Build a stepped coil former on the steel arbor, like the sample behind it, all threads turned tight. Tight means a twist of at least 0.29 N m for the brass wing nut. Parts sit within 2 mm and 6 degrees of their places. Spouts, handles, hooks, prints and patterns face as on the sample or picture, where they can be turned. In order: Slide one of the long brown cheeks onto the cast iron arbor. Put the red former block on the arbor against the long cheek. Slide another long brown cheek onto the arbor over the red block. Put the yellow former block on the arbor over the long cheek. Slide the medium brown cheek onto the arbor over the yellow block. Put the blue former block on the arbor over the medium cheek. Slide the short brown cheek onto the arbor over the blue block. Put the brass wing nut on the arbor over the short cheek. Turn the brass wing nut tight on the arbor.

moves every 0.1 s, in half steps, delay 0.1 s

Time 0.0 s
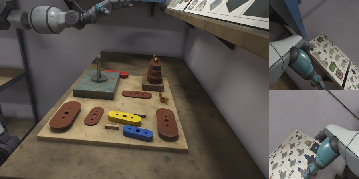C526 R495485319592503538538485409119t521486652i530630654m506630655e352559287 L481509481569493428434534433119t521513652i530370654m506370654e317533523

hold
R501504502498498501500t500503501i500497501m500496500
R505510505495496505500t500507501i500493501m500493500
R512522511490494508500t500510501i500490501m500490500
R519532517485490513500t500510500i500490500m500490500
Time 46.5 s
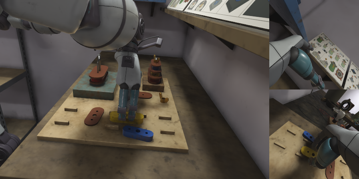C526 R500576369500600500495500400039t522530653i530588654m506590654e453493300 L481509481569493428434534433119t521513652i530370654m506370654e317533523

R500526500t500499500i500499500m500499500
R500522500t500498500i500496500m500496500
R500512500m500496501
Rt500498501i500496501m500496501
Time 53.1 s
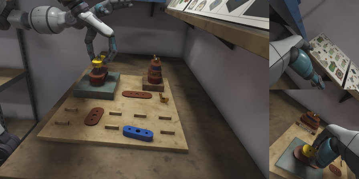C526 R469556427494600500600506496030t521531653i529581655m506581654e465463320 L481510481569493428434534433119t521513652i530370654m506370654e317533523

R500532500t501510498i500494498m500496499
R500522500t501500500i499500500m500499500
R500510500t501500500m501500500
Ri500499500
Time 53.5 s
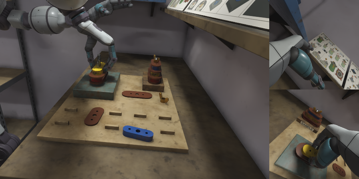C526 R469562427494600500600506496033t521528653i529582655m506582655e465466321 L481509481569493428434534433119t521513652i530370654m506370654e317533523

Rm500499500
Rt500506499i501497499m500497499
Rt500507499i501496499
R500502500t500502500i500499500m500499500
R500500500t500499500i499501500m500501500
Rt500499500m500502500
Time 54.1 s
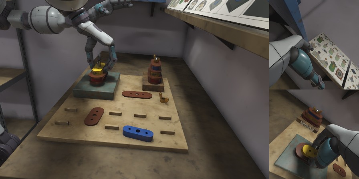C526 R469562427494600500600506496035t521527653i529582655m506583655e465466321 L481510481569493428434534433119t521513652i530370654m506370654e317533523

R500498500t500499500i500502500
R500486500t500499500i500502500m500502500
R500470500500502500500t500497500i500504500m500503500
R502444500498508500500t500495500i500507500m500507500e505466503
R504426499498516500500t500497500i500507500e506456508
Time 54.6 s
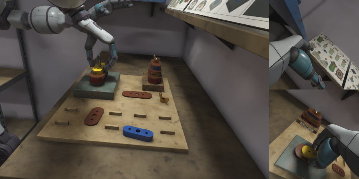C526 R469557427494600500600506495040t521525653i529585655m506586655e465463320 L481509481569493428434534433119t521513652i530370654m506370654e317533523

R518422494498526500500t501500500i501504500e504460507
R531438489498534500500e502474509
R541462485498538500500t500498500i501504500m500504500e502490511
R545482482499540498500t500496500i500505500m500505500e502500511
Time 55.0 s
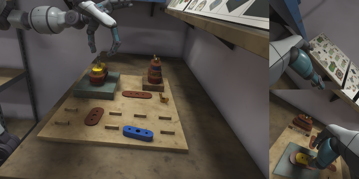C526 R474543425495600500597505475047t521524653i530591655m506591655e466457322 L481509481569493428434534433119t521513652i530370654m506370654e317533523

R548494480499540498500
R552498481497538497500
R550500479496538499500
R550502479499538498500
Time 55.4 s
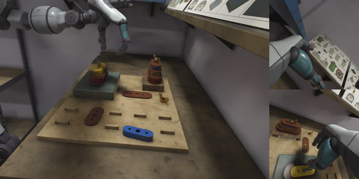C526 R484542421496600500586503449055t521520653i530596655m506595655e466460324 L481510481569493428434534433119t521513652i530370654m506370654e317533523

R548504480499538498500e501510515
R543512483499538498500e501512521
R539520484497538497500
R532528487499538498500
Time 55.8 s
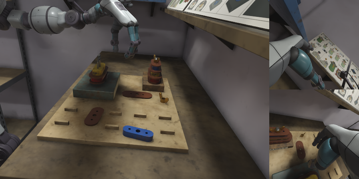C526 R494543417497600500568502427055t521520653i530596655m506596655e466463327 L481509481569493428434534433119t521513652i530370654m506370654e317533523

R527536490499538498500
R525542491499538498500e498520533
R522548493498536500500e501504539
R520546492499536498500e500512537
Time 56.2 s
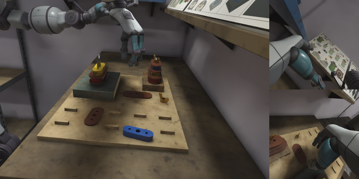C526 R499551415498600500545501411055t521520653i530596655m506596655e466468333 L481509481569493428434534433119t521513652i530370654m506370654e317533523

R518552492499538498500e495536532
R518552492499538498500e493546529
R520548492499538498500e491544531
R518552492499538498500e491544531
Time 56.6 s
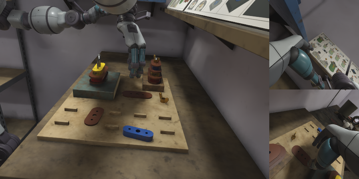C526 R504563413499600499516499401055t521520653i530596655m506596655e464476339 L481510481569493428434534433119t521513652i530370654m506370654e317533523

R518552494499534498500e489544530
R514554495498528500500e486554525
R509546496498518500500e486548517
R505536497500510498500e488540509
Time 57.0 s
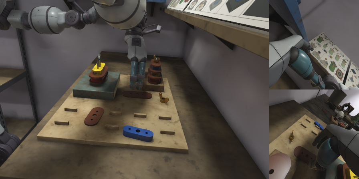C526 R507573412499600498496498400055t521520653i530596655m506596655e462487345 L481510481569493428434534433119t521513652i530370654m506370654e317533523

R502518500e491524504
R500508500
hold
hold
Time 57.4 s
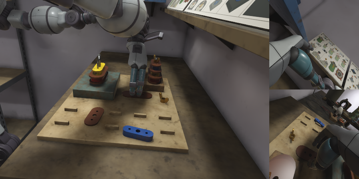C526 R507576412500600498493498400055t521520653i530596655m506596655e460490345 L481509481569493428434534433119t521513652i530370654m506370654e317533523

Rt500502500i500498500m500499500
R500504502500498500500
R497508503i500499500e495518503
R497512503e491526504
